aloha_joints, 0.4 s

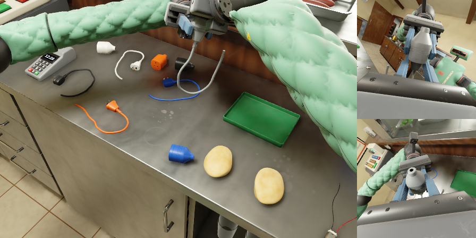R joints 99 43 -80 103 -91 51 -145, 869 -48 366, 51 63 -58, 58 -75 -30, 41. L joints 87 21 -82 62 7 93 -67, 856 -47 336, -70 -68 22, -62 73 30, 35. Torso joints 643. Camera 321 -343 698, 58 38 -72, 55 -84 0
[1.514, 0.360, -1.435, 1.089, 0.116, 1.628, -1.173, 0.32, 1.731, 0.749, -1.395, 1.790, -1.594, 0.882, -2.531, 0.37, 0.643]

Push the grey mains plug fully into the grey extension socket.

[1.514, 0.358, -1.435, 1.069, 0.111, 1.643, -1.172, 0.47, 1.733, 0.745, -1.401, 1.787, -1.596, 0.894, -2.512, 0.29, 0.643]
